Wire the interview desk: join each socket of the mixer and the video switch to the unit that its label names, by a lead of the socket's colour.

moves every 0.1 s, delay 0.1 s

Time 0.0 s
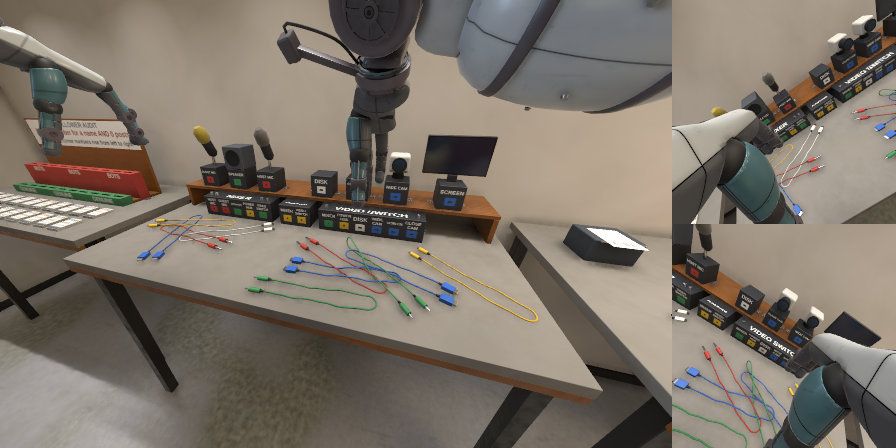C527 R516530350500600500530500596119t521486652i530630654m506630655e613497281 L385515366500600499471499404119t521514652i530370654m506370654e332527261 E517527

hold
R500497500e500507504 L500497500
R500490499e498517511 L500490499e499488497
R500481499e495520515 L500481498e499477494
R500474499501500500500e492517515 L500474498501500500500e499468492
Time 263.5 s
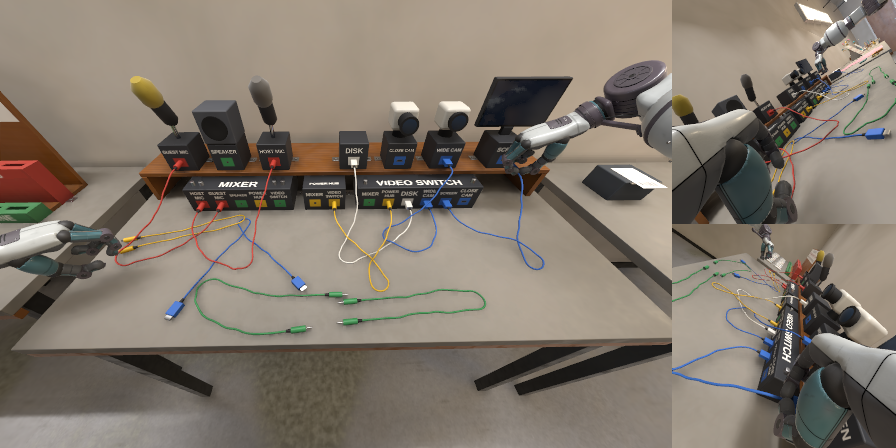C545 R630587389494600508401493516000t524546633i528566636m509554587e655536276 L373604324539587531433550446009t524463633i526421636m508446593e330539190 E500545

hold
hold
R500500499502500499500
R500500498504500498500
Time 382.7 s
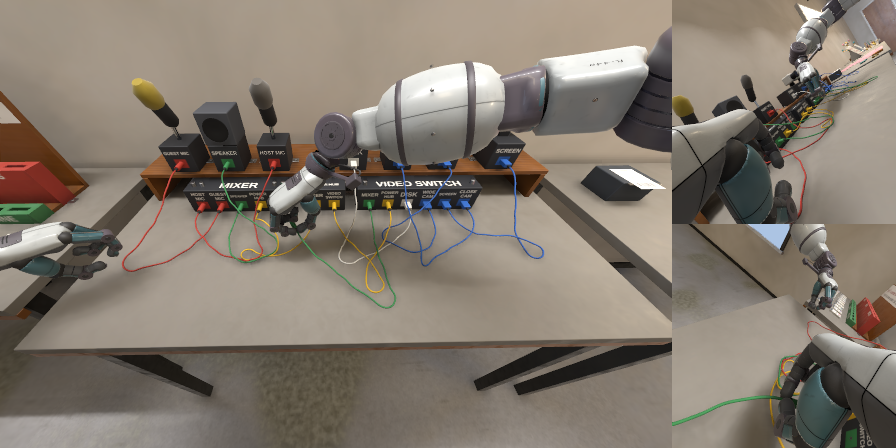C545 R476602348500600502402500478000t524546633i528566635m509554585e601514319 L373605325539587531433550446008t524462633i526421635m508446593e330533192 E500545

R485505527502517500500e479483504
R483507526501516500500e476485505
R482510524501513500500e474489506
R481513521501509500500e473494507
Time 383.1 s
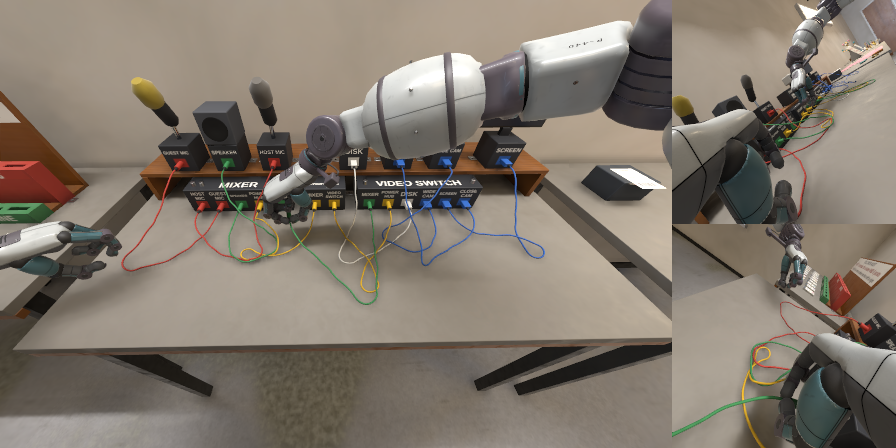C545 R470604358501600503400501501000t524546633i528566635m509554585e593508321 L373605324539587531433550446008t524462633i526421635m508446593e330533192 E500545

R481515517501506500500e474502508
R483514515501505500500e477503507
R484513513501504501500e481505506
R485511511501503501500e482503505
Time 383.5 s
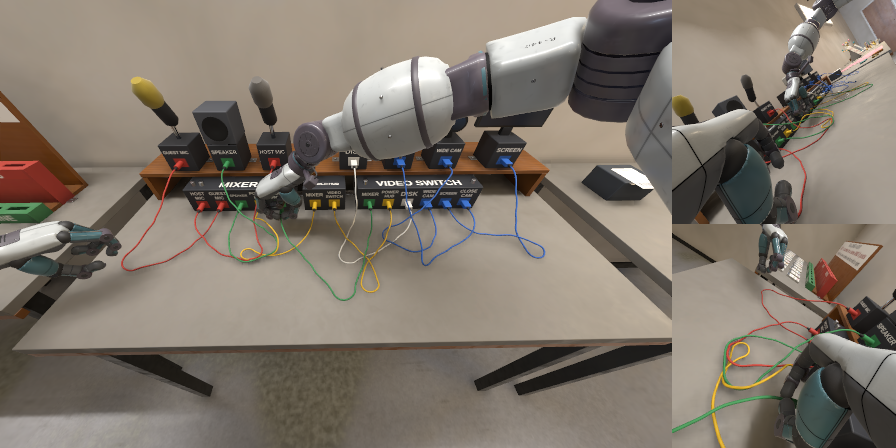C545 R463609366501600503401501512000t524546633i528566635m509554585e583508323 L373604324539587531433550446008t524462633i526421635m508446593e330533192 E500545

R491507507e488501503
R496503503e494499501
Rm500500499
Rm500500497
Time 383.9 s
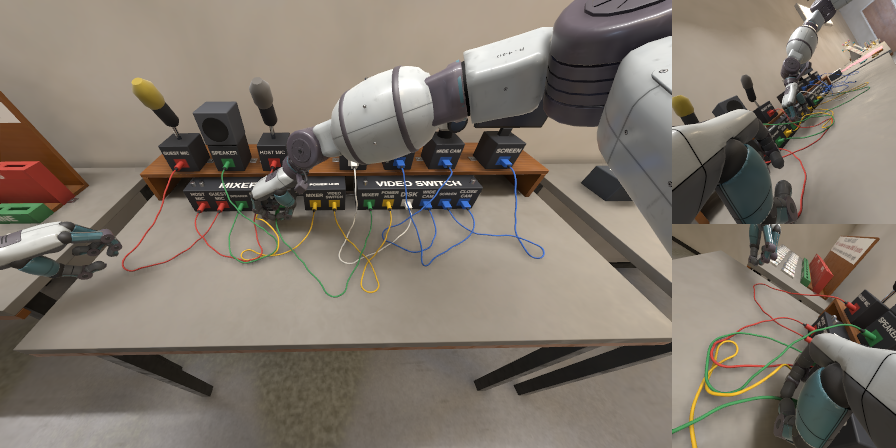C545 R459612369500600503401500515000t524546633i528566635m509554585e577509325 L373605324539587531433550446008t524462633i526421635m508446593e330533192 E500545

hold
hold
R501501503
R502503508
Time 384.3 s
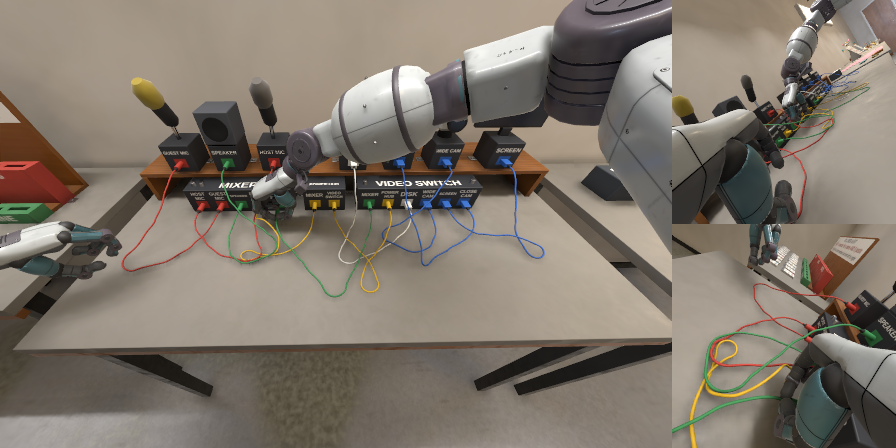C545 R459612369500600504401500514000t524546633i528566635m509554583e577509325 L373605324539587531433550446008t524462633i526421635m508446593e330533192 E500545

R502503511
R501502510
R499501509m500501499
R497501507
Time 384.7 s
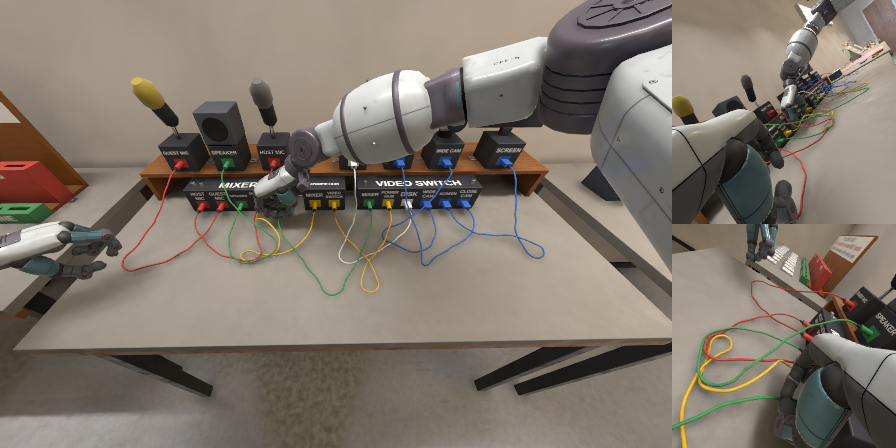C545 R459613373500600504401500514000t524546633i528566635m509554583e578512326 L373605324539587531433550446008t524462633i526421635m508446593e330533192 E500545

hold
hold
hold
R500500501
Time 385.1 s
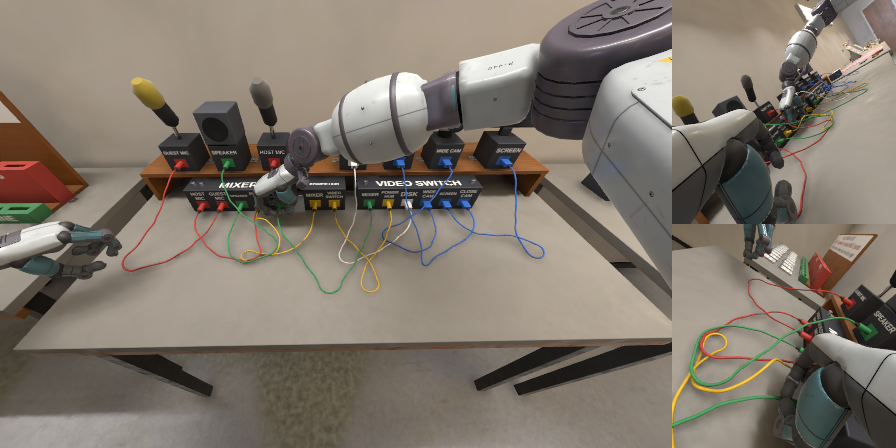C545 R459613374500600504401500514000t524546633i528566635m509555582e577514326 L373605324539587531433550446008t524462633i526421635m508446593e330533192 E500545

R499500501501501500500m500500501
R499500501502501499500m500499502
R500500501504502499500m500499503
R500500501504502499500m500499503
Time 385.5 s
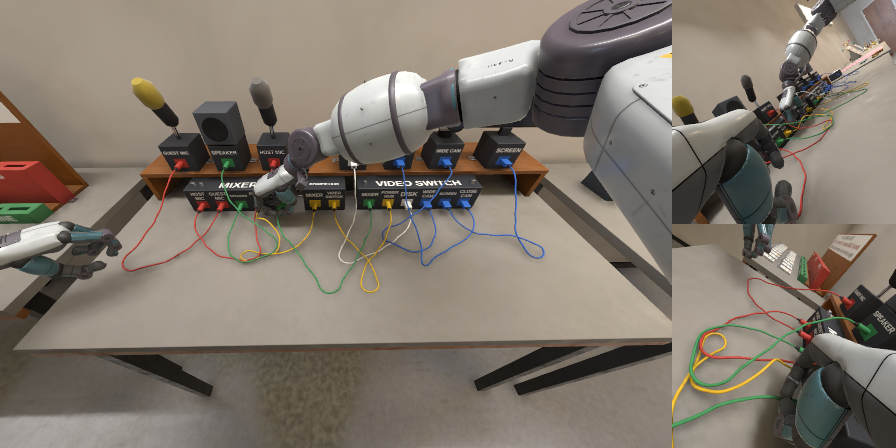C545 R458613375501600505401500515000t524546633i528566635m509555583e576512326 L373605324539587531433550446008t524462633i526421635m508446593e330533192 E500545

R500499503504502499500m500500503
R500499506503502499500
R501499510m500500502
R502499514
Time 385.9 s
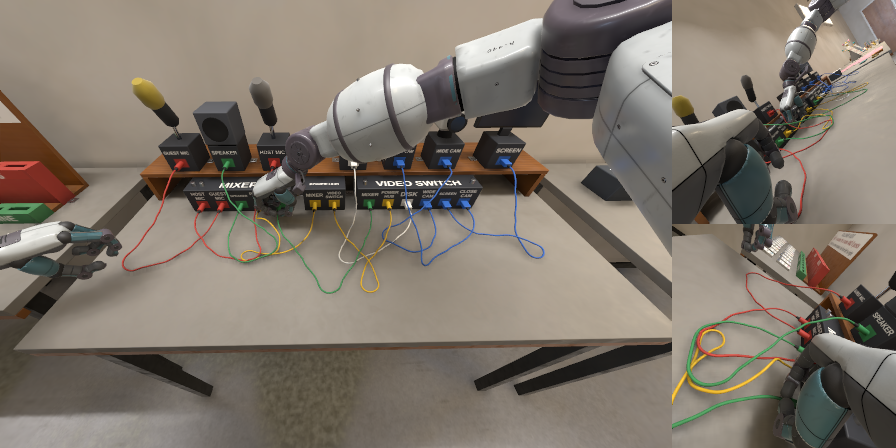C545 R458613375502599510402500518000t525546633i528566635m509554586e573507325 L373605325539586531433550446008t524462633i526421635m508446593e330533192 E500545

R502498516501500500500
R503496516m500500501
R502496517
R501499518t499506498i500496498
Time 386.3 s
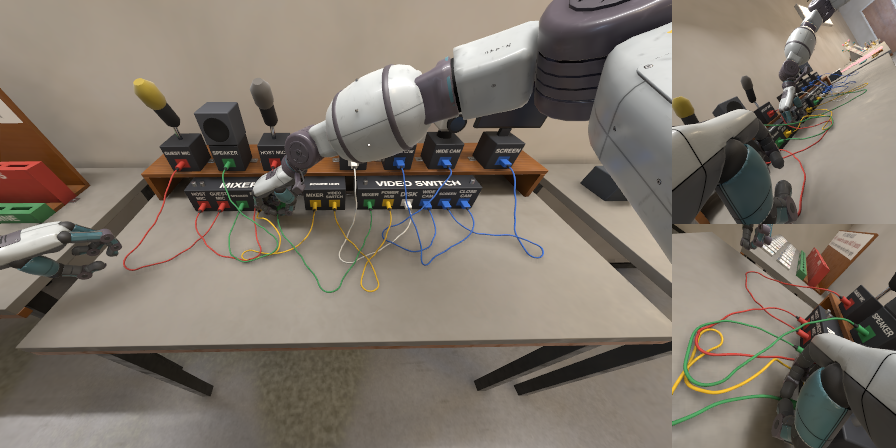C545 R458613377503599511401501517000t526545633i529566635m509554587e573508326 L373604325539586532433550446008t524462633i526421635m508446593e330533193 E500545

R501503518t499507498i500495498m500500499
R503504518
R506502518t499509497m500500498
R508497518i500495497e505503500
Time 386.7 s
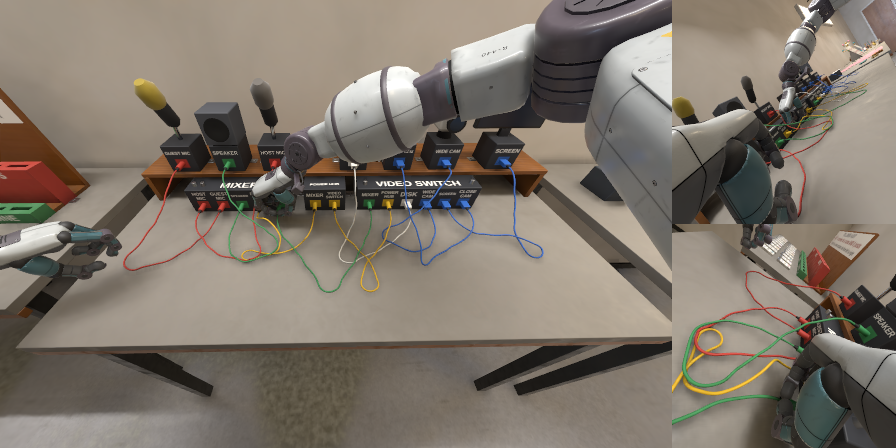C545 R458614377503599511401501517000t526544634i529565635m509554587e573509327 L373604325539586532433550446008t524462633i526421635m508446593e330533193 E500545

R507493518e505500499
R502492518
Rt500507498i500498498
hold
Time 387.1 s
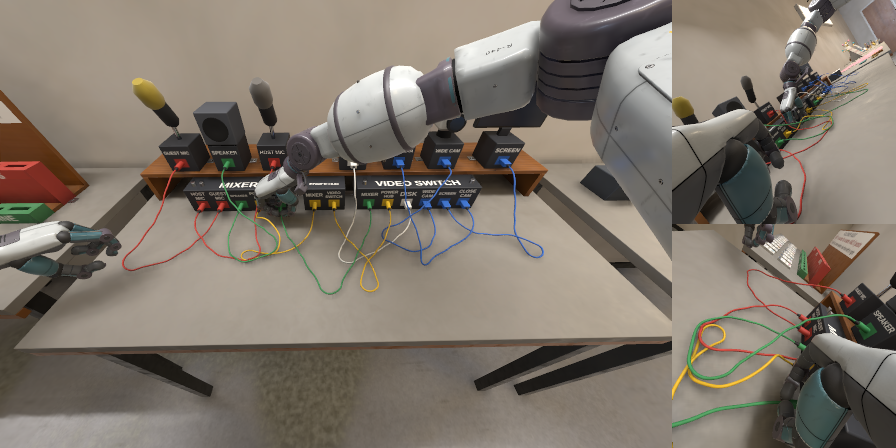C545 R459614377503599511401501517000t524543634i528564635m509554586e573508326 L373604325539586532433550446008t524462633i526421635m508446593e330533193 E500545

R500496519m500500501
hold
hold
hold
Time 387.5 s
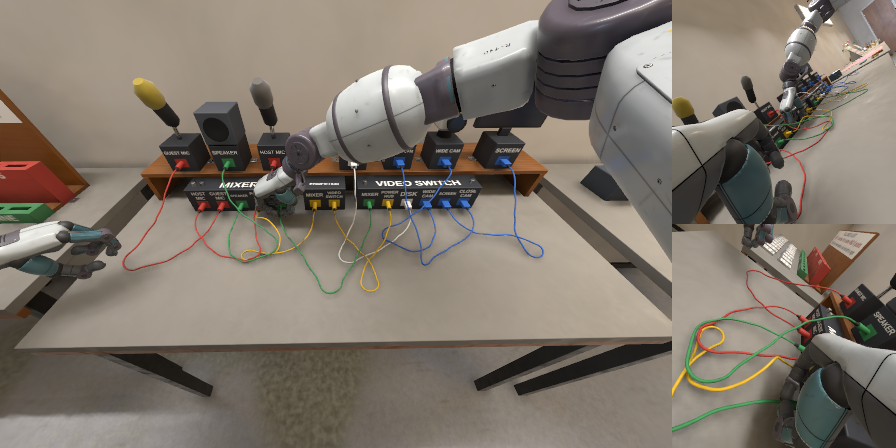C545 R459614377503599511401501517000t524543634i528564635m509554586e573508326 L373604325539586532433550446008t524462633i526421635m508446593e330533193 E500545

R502496512
R502496506m500500501
R502497500
R501498494
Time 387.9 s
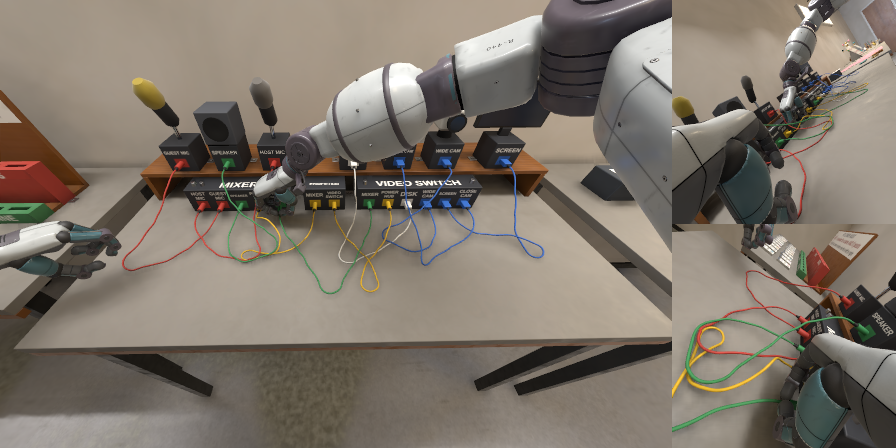C545 R459613376502599511402500517000t524544634i528565636m509554587e573506326 L373604325539586532433550446008t524462633i526421635m508446593e330533192 E500545

R500498489t501507497i501496497m500500499e500492498
R499499486498499500500t501505498m500500498e499495499
R498499489497499501500t501504498i501496498
R497500493496498501500m500500498
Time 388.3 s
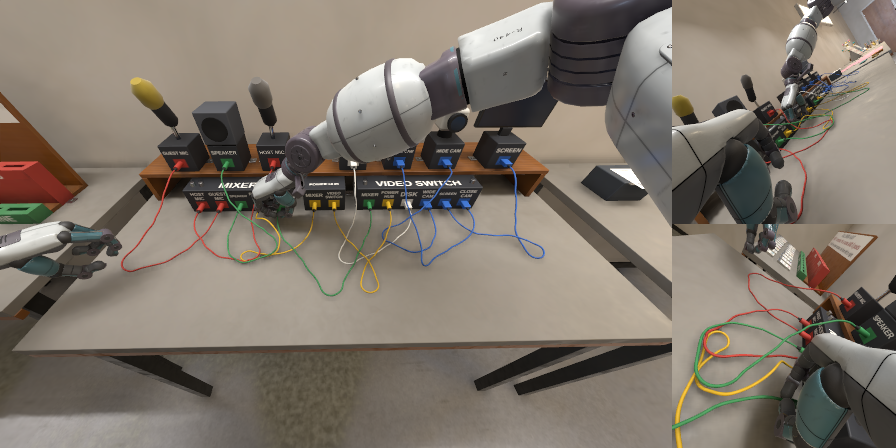C545 R459613372502599511402500518000t523546633i528567636m509554587e573503324 L373605325539586531433550446008t524462633i526421635m508446593e330533192 E500545

R497499496496497501500m500501497
R498499497496497500500
Rm500501498
hold
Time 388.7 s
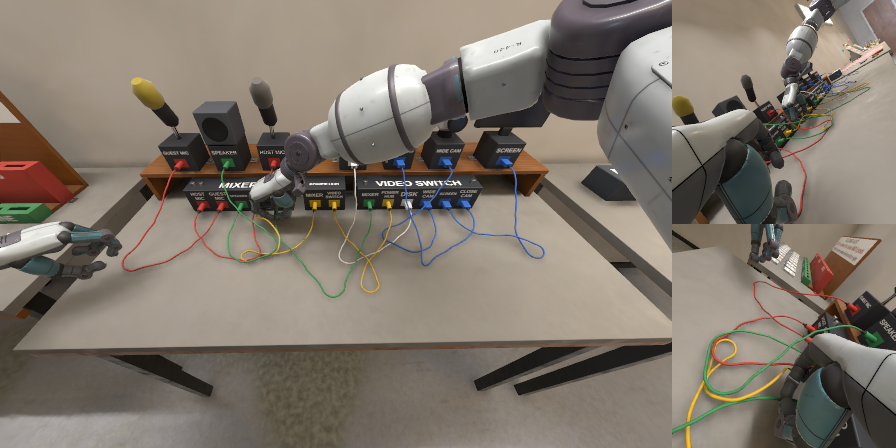C545 R458613369501600506401500514000t524547633i528567636m509555583e576508325 L373605324539587531433550446008t524462633i526421635m508446593e330533192 E500545

hold
hold
R500500500500500501500
hold
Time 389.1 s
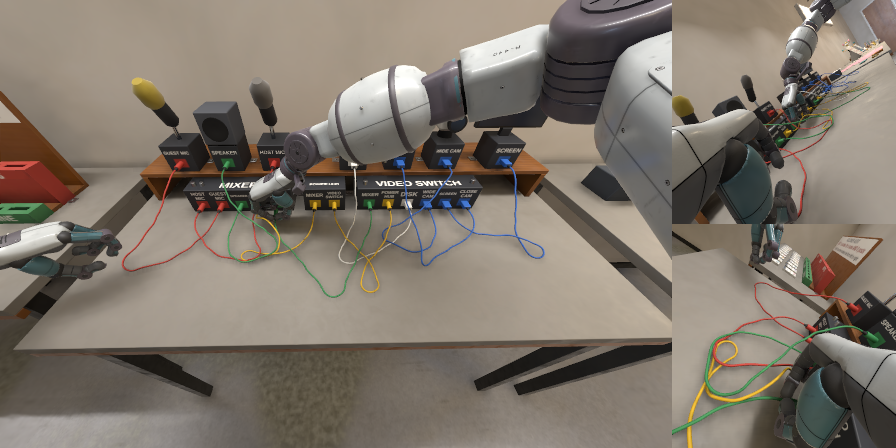C545 R458613369501600505401500514000t524547633i528567636m509555583e576509325 L373605324539586531433550446008t524462633i526421635m508446593e330533192 E500545

hold
R500500500500501502500
R500501500500501504500
R501501501501502506500
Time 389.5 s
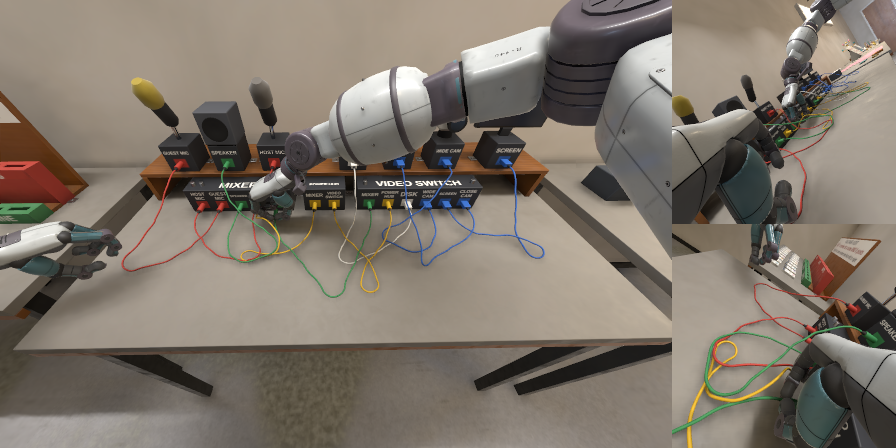C545 R458612369500600505401499514000t524547633i528567636m509555583e577509325 L373605324539587531433550446008t524462633i526421635m508446593e330533192 E500545

R502501501501502507500
R502501500500502507500
R501501499500501506500
R501500500500502506500
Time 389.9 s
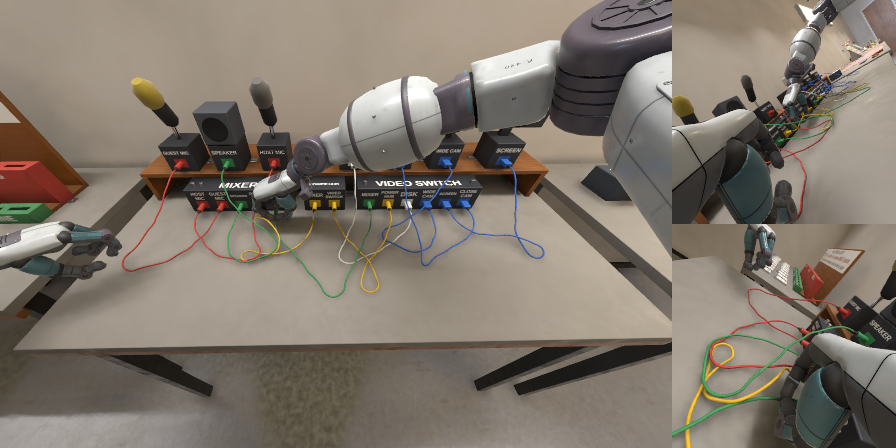C545 R458613369491599506402490516000t524547633i528567636m509555583e582513325 L373605324539586531433550446008t524462633i526421635m508446593e330533192 E500545

R501500500501502507500
R501501500501502507500
R502501501501501507500
R501501501500501506500
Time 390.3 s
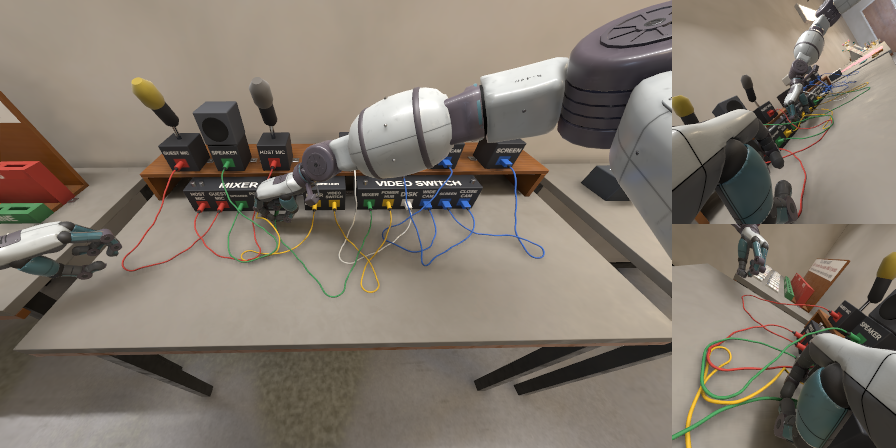C545 R458613369483598507404482519000t524547633i528567636m509555583e587516324 L373605324539586531433550446008t524462633i526421635m508446593e330533192 E500545

R501502500500502506500
R501500500501502506500
R501500500501502507500
R501501500501502507500
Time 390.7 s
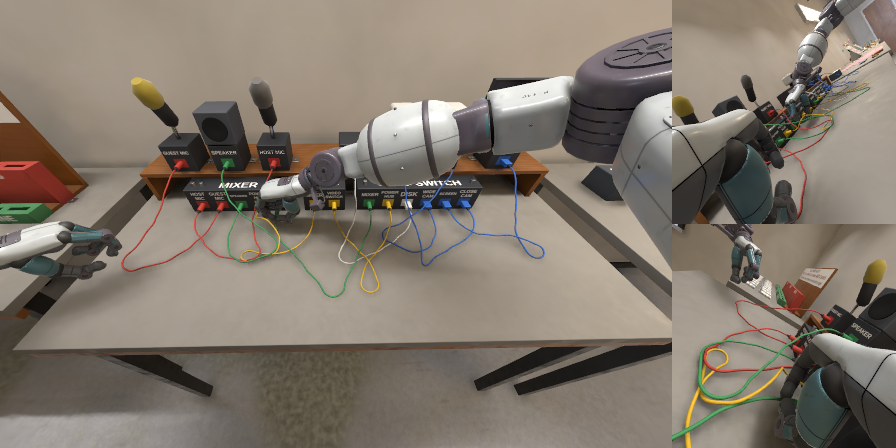C545 R458613369475596508406473521000t524547633i528567636m509555583e592521323 L373605324539586531433550446008t524462633i526421635m508446593e330533192 E500545

R502502500501502506500
hold
hold
hold
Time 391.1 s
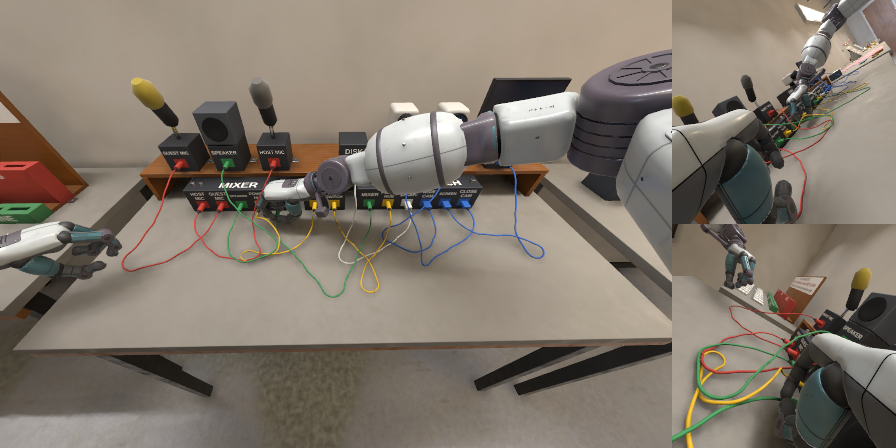C545 R458614370468594510409466522000t524547633i528567636m509555583e595525323 L373605324539587531433550446008t524462633i526421635m508446593e330533192 E500545

hold
R500500500
R500501502
R499504507e500510501
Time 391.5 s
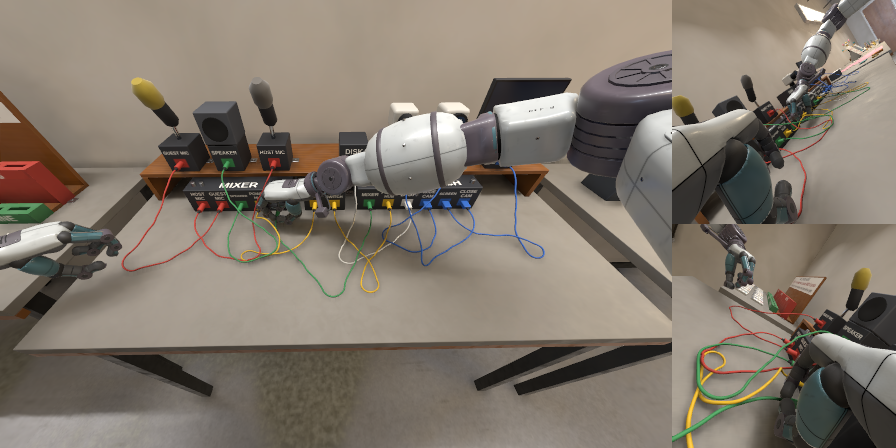C545 R458614370468594510409466522000t524547633i528567636m509555583e595525323 L373605324539587531433550446008t524462633i526421635m508446593e330533192 E500545

R499506510e498514502
R499504511e500514501
R499500508e501508500
Re500503500
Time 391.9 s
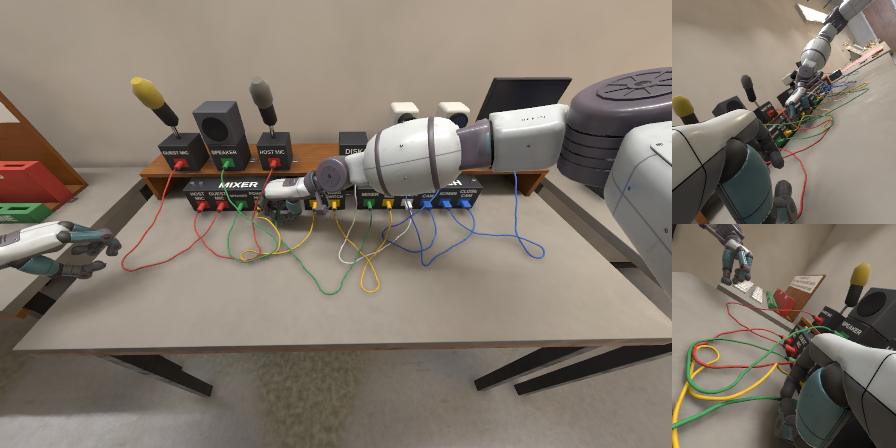C545 R458615373468594510409466522000t524547633i528567636m509555583e595530323 L373605324539587531433550446008t524462633i526421635m508446593e330533192 E500545

hold
hold
hold
hold
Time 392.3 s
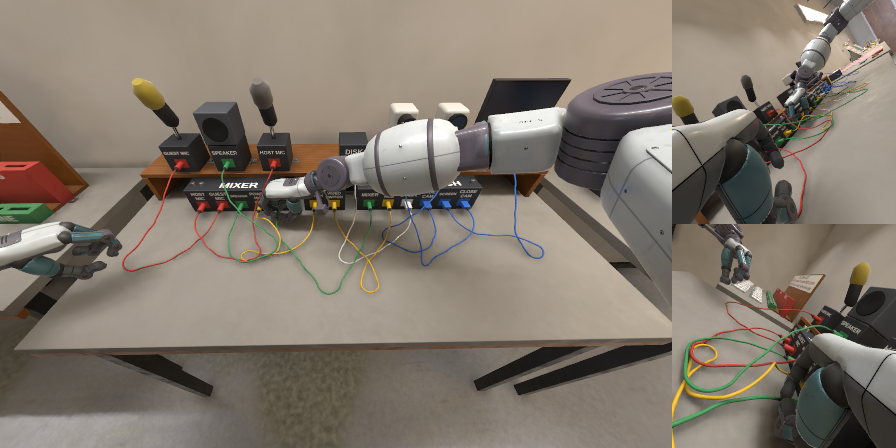C545 R458615374468594510409466522000t524547633i528567636m509555583e595531323 L373605325539586531433550446008t524462633i526421635m508446593e330533192 E500545

R500501503
R500501506
R501498507
R501495506
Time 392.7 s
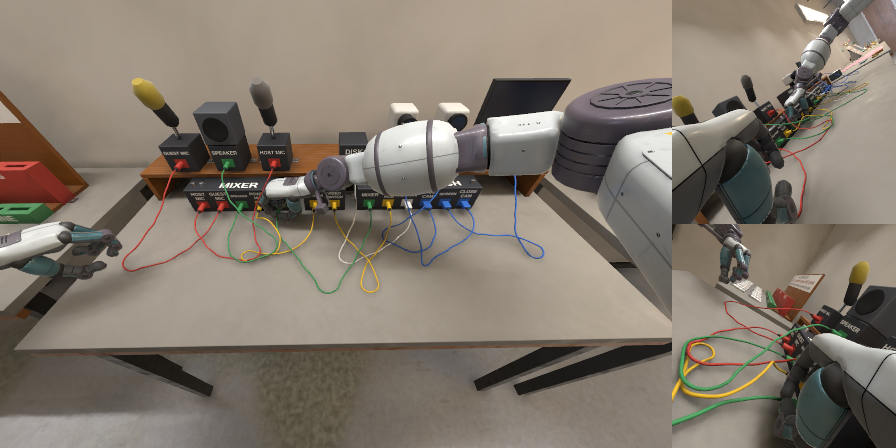C545 R457616375468594510409466522000t524547633i528567636m509555583e595532323 L373605325539587531433550446008t524462633i526421635m508446593e330533192 E500545

hold
Rm500500499
Rm500499500
Rm500499501
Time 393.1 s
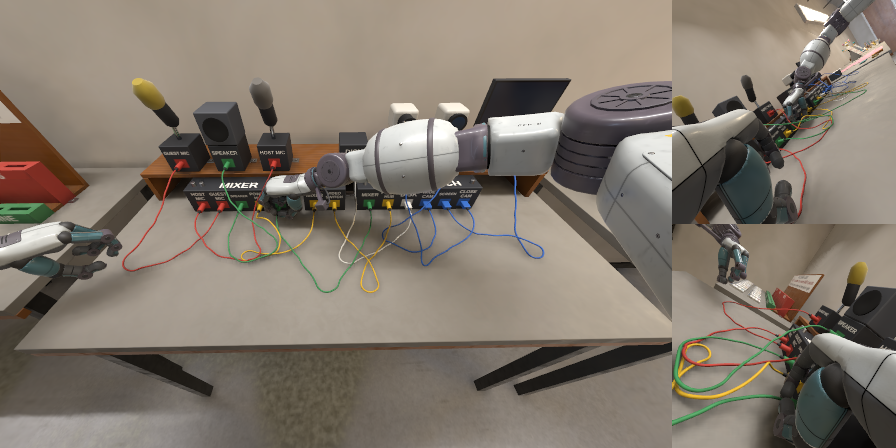C545 R458614376468594510409466522000t524547633i528567636m509555582e596533323 L373605325539586531433550446008t524462633i526421635m508446593e330533192 E500545

hold
Rm500500502
Rm500500502e506513498
Rm500500502e509523497
Re510529496
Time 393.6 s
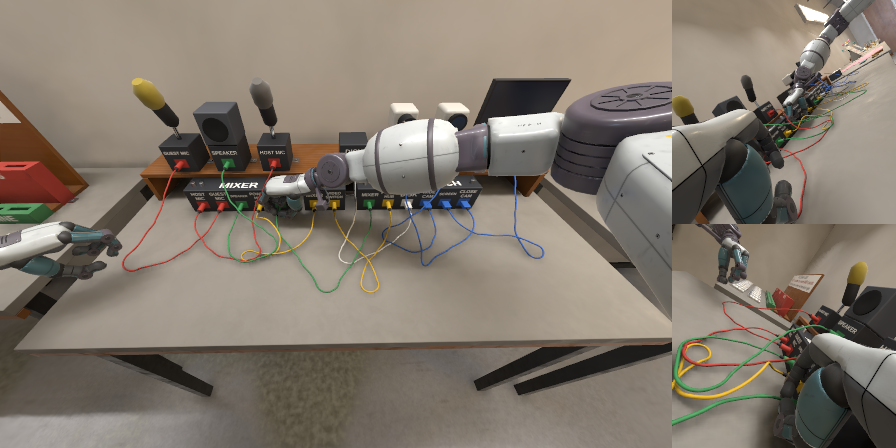C545 R457614376468594510409466522000t524547633i528567636m509555584e596534323 L373605325539586531433550446008t524462633i526421635m508446593e330533192 E500545

R500499501e507530496
Re507532495
Re507533494
R501500502e505534494
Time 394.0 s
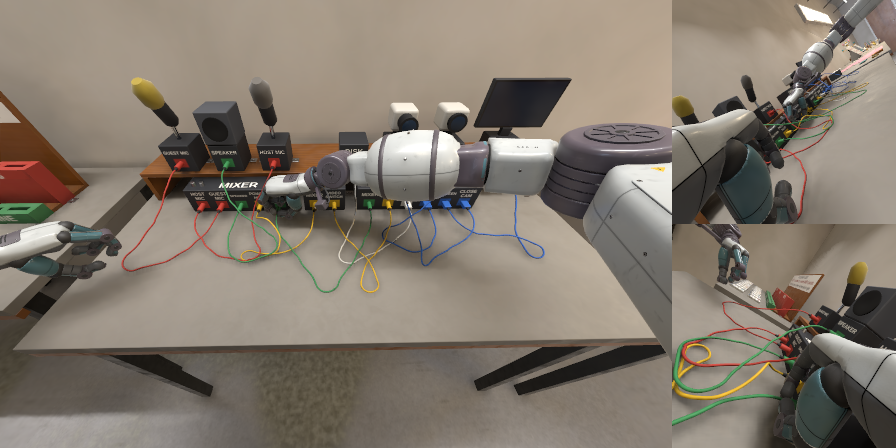C545 R457614376468594510408466522000t524547633i528567636m509554585e599546322 L373605325539586531433550446008t524462633i526421635m508446593e330533192 E500545

Re503524495
hold
hold
hold
